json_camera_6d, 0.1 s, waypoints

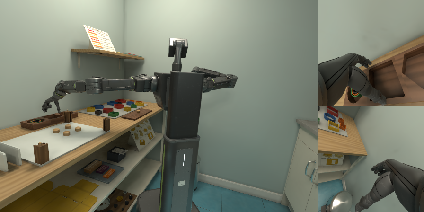R 265 -150 1587, -6 98 21, -32 -22 92, 81, tips 13 -10 103, 18 89 104, 3 90 105, -11 90 102, -24 88 86. L -730 35 1154, -8 97 21, 100 8 1, 81, tips 13 8 104, 20 -87 105, 5 -87 105, -9 -34 55, -18 -33 50. Base. Camera 406, 6 -97 -22
{"right": {"position": [0.265, -0.150, 1.587], "rotation": [-0.945, 0.013, -0.325, -0.320, -0.222, 0.921], "gripper": 0.081, "thumb": [0.013, -0.010, 0.103], "index": [0.018, 0.089, 0.104], "middle": [0.003, 0.090, 0.105], "ring": [-0.011, 0.090, 0.102], "little": [-0.024, 0.088, 0.086]}, "left": {"position": [-0.730, 0.035, 1.154], "rotation": [0.007, -0.208, 0.978, 0.997, 0.080, 0.010], "gripper": 0.081, "thumb": [0.013, 0.008, 0.104], "index": [0.020, -0.087, 0.105], "middle": [0.005, -0.087, 0.105], "ring": [-0.009, -0.034, 0.055], "little": [-0.018, -0.033, 0.050]}, "base": [0.000, 0.000, 0.000]}

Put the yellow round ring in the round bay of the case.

{"right": {"position": [0.265, -0.150, 1.587], "rotation": [-0.945, 0.011, -0.326, -0.320, -0.223, 0.921], "gripper": 0.081, "thumb": [0.013, -0.010, 0.103], "index": [0.018, 0.089, 0.104], "middle": [0.003, 0.090, 0.105], "ring": [-0.011, 0.090, 0.102], "little": [-0.024, 0.088, 0.086]}, "left": {"position": [-0.693, 0.019, 1.234], "rotation": [0.018, -0.213, 0.977, 0.997, 0.077, -0.002], "gripper": 0.080, "thumb": [0.012, 0.009, 0.104], "index": [0.020, -0.087, 0.104], "middle": [0.006, -0.087, 0.105], "ring": [-0.009, -0.034, 0.055], "little": [-0.017, -0.033, 0.050]}, "base": [0.000, 0.000, -0.001]}
